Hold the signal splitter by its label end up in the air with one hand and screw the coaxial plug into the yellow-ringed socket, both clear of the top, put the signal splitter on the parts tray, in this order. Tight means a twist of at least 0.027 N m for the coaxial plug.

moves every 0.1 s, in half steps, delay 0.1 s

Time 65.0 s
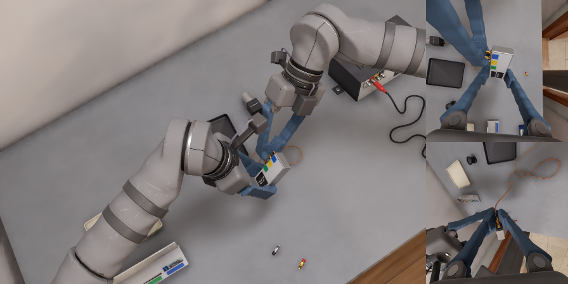C557 R496697362462584462581550531007e600653360 L494703351539591516537501407037e416666280

hold
L500500500
hold
R500500500504500489500 L497496499496500511500
R500502500511500472500 L494492496489500528500
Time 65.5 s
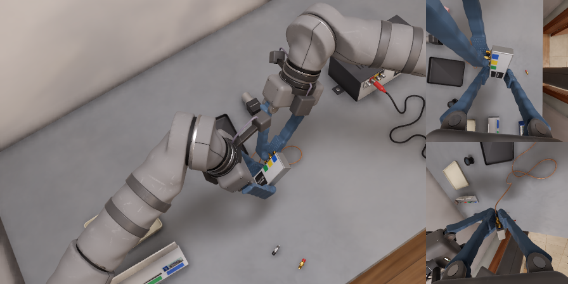C557 R496697362463585463581549531007e599652360 L494703351537592515536501407037e416665281

R501500502515500466500 L489488496487500533500
R501500502512500474500 L492490497490500525500
R500500500506500486500
hold
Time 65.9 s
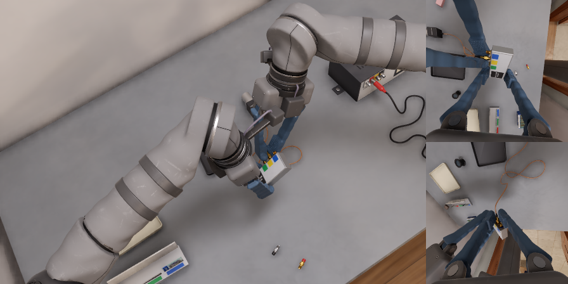C557 R497697362476592468588534534008e592645361 L493702350523597510536501407037e419657287

R500502500501500497504 L500498500499500503500
hold
hold
R500500500
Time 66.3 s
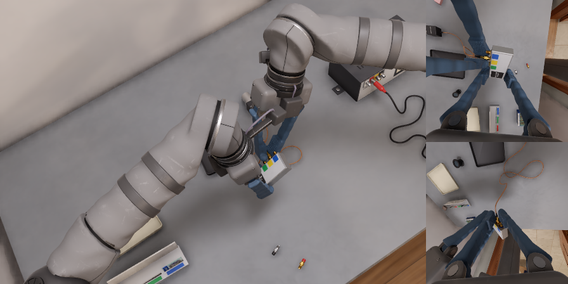C557 R497697362477592469588534534008e592645361 L493702350522597509536500407037e419656288

hold
hold
R500500500500500500516
hold
hold
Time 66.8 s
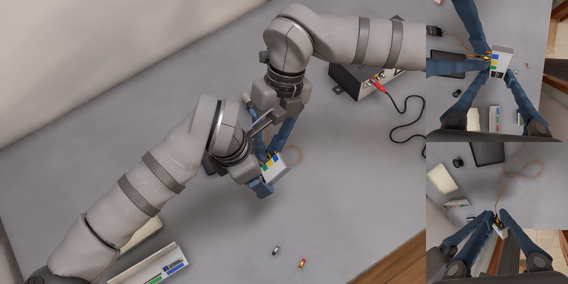C557 R497697362477592469588533534024e592645361 L493702350522597509536501407037e419656288

R500500500
R504490505
R512470510
R528448520506502499500 L495504509503506501500
R546432526516504501500 L486508522507516505500
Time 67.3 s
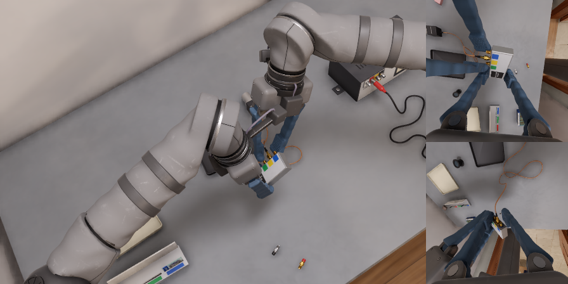C557 R497695363477592469588533534024e593642362 L493702350522597509536501407037e419656288

R563434529530508501516 L475514544514532511500
R574446528540510500500 L462516568520548519500
R574462524547512499500 L454518583526562525500
R571476518548512499500 L448516590528570531500
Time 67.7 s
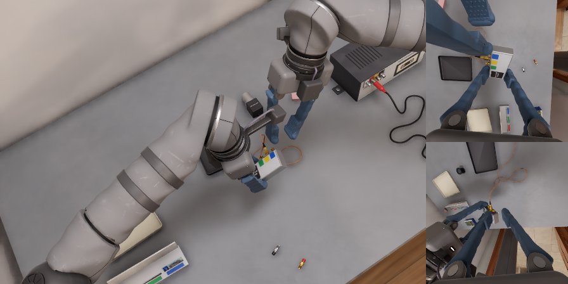C557 R507685367476596485589528535025e606635361 L489704358518597513518509402037e420653290

R568484516547512499500 L448514590529572532500
R563488514545510500500 L448514590528572535500
R559490511540510500500 L449516587525572537500
R556490510538510499500 L451516586523572538500
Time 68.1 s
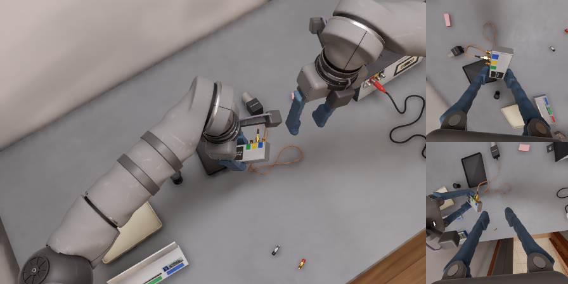C557 R518682370476596512591519536040e618632359 L481707372508597522476524406037e423648294

R554490509533508499500 L450518585520572541500
R550486511531508500500 L452520584518572542500
R540488509524506499500 L453526581517572543500
L455532580513570545500
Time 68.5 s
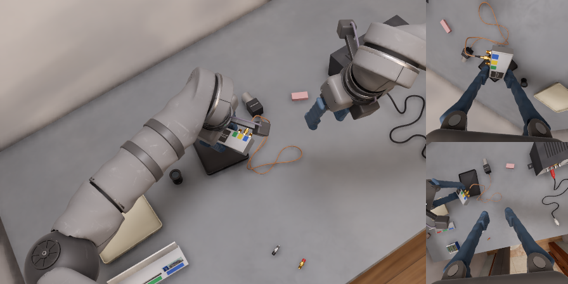C557 R527680372476592531593512534040e625629357 L473710386497595531437523426037e427645297

L457544575510566544500
R503498501 L462556568510558542500
L469562551507544532500
L481564534505528520500
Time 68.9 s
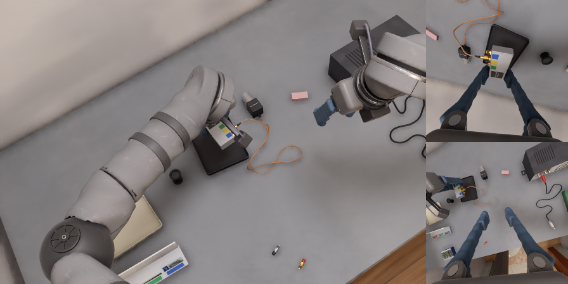C557 R529679372477591535594511534040e626629356 L466717398488591539411508455037e432646301

L491552518
L497532508
L498516501
hold
